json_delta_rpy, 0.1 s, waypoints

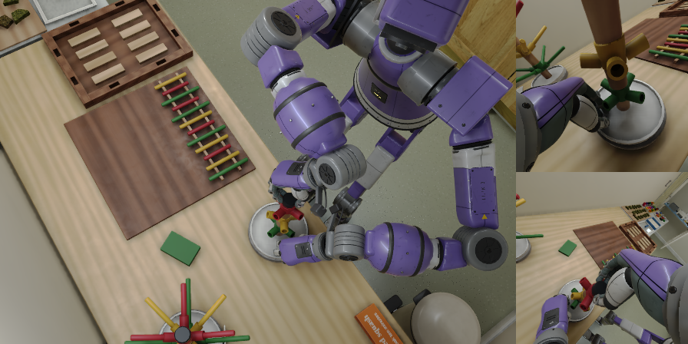R 463 62 264, -1 20 -98, 25 -95 -19, 24, tips 14 26 124, 24 64 125, 7 65 125, -10 41 57. L 476 114 42, -17 -19 -97, -85 52 4, 7, tips 15 -36 124, 24 -58 125, 7 -58 125, -10 -41 66. Base. Camera 817 237 1266, -32 -25 -92, -72 69 6

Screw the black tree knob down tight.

{"right": {"position": {"x": 1.5, "y": -0.7, "z": -0.2}, "rotation": {"roll": -0.4, "pitch": 0.6, "yaw": -18.5}, "grip": 0.10, "thumb": {"thumb_x": 4.7, "thumb_y": 32.0, "thumb_z": -12.2}, "index": {"index_x": -2.0, "index_y": -14.5, "index_z": -4.9}, "middle": {"middle_x": -1.1, "middle_y": -16.4, "middle_z": -7.1}, "ring": {"ring_x": 0.0, "ring_y": -0.2, "ring_z": 0.1}}, "left": {"position": {"x": -3.5, "y": 1.1, "z": -11.3}, "rotation": {"roll": 0.5, "pitch": 1.2, "yaw": 0.2}, "grip": 0.14, "thumb": {"thumb_x": -0.1, "thumb_y": 0.7, "thumb_z": 0.0}, "index": {"index_x": -0.3, "index_y": -0.4, "index_z": 0.2}, "middle": {"middle_x": 0.7, "middle_y": -12.0, "middle_z": 6.0}, "ring": {"ring_x": 0.0, "ring_y": 0.0, "ring_z": 0.1}}, "base": {"forward": -0.4, "left": -0.2, "turn_left": 0.0}}
